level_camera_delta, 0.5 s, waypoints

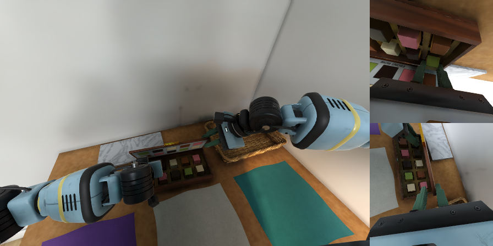R 80 376 311, -58 78 24, -19 -42 89, 22. L -143 475 269, -15 75 64, -97 0 -23, 28. Base. Head -6 43. Camera 525, 0 68 73, 100 0 0

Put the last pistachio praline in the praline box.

R500500500 L500512500500500500499 B500500500 E499500
